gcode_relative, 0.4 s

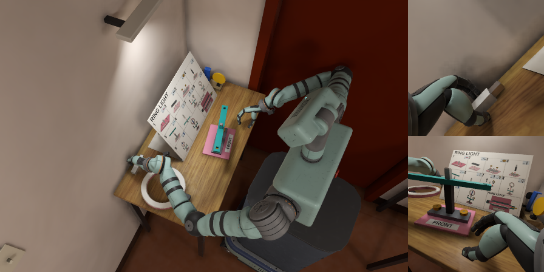R 361 -230 50, -4 61 -79, 99 10 2, 34, tips 13 16 105, 20 62 105, 6 63 105. L 687 208 20, 29 6 -96, -94 -17 -29, 38, tips 13 -15 104, 20 -65 105, 5 -64 105. Base. Camera 121 570 1364, 25 -42 -87, -86 -52 1

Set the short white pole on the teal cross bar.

T1 G91 G1 X0.0 Y0.0 Z0.0 A0.0 B0.0 C0.0 S34.9
T2 G91 G1 X-0.2 Y-0.5 Z-0.2 A0.0 B0.0 C0.0 S35.1
T2 M100 (thumb) -0.2 -3.3 -0.2
T2 M100 (index) 0.0 2.0 0.0
T2 M100 (middle) 0.0 3.1 -0.1
